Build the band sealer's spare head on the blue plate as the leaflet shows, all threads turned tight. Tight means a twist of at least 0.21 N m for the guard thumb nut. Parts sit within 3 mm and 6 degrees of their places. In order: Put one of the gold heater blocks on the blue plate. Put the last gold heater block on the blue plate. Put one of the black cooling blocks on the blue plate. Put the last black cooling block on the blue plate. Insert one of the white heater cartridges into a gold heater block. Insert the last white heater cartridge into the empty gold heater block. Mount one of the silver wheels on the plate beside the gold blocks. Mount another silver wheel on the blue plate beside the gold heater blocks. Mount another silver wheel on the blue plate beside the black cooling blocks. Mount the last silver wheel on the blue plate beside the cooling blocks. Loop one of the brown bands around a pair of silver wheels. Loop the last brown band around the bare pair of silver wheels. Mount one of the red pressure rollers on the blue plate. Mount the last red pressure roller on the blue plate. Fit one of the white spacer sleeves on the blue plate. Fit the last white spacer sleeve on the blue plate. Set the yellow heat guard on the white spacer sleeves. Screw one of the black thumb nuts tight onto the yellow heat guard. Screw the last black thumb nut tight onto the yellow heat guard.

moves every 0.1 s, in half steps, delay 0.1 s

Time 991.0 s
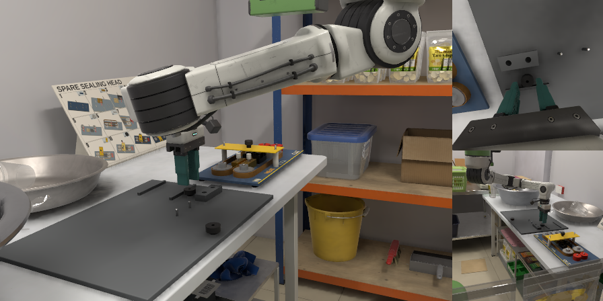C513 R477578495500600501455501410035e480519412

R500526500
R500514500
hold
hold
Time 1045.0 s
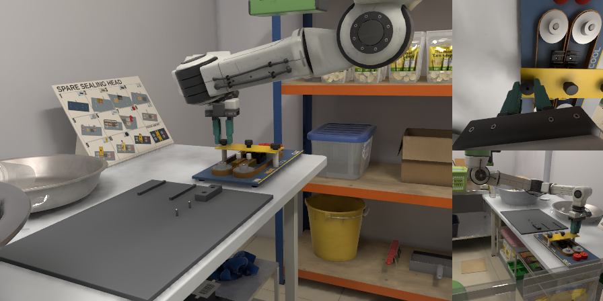C513 R498570565500600500597500474027e489516484

R499500502502618501500e496488498
R500500500502620501500
R500500500502620501500e496486500
R500500500500620500500
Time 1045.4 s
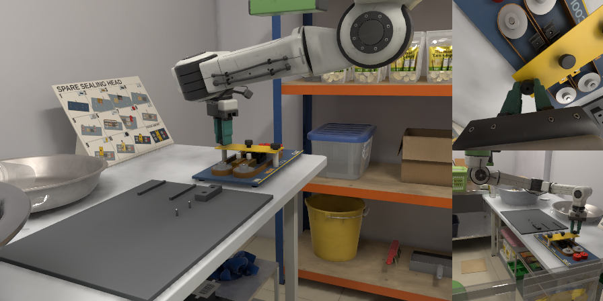C513 R498570565500600500549500413027e489514484

R500500500500620500500
R500500500500620500500e498490499
R500500500500620500500
R500500500500618500500
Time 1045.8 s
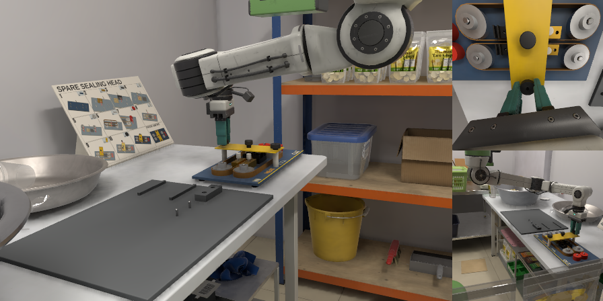C513 R498570566500600500462500407027e488512484

R500500500500618500500e498490499
R500500500500620500500
R500500500500620500500
R500500500500620500500e498490499
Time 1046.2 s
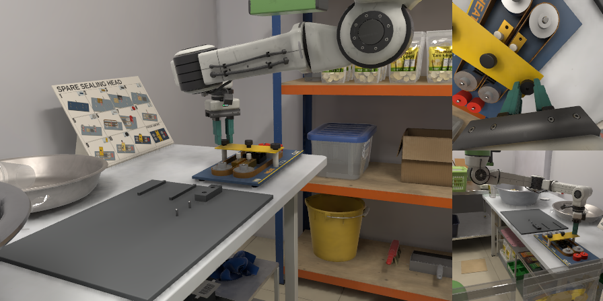C513 R498570566500600500404500471027e488510484

R500500500500618500500
R498500499500618500500
R498500499500620500500e498494499
R498500499500620500500
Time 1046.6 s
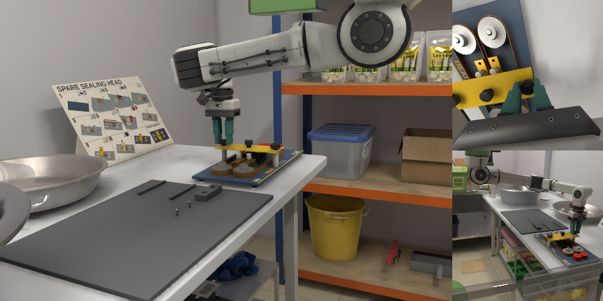C513 R498570566500600500417500556027e488509484

R498500499500618500500
R500500500500618500500e499490502
R500500500500620500500
R498500499500620500500
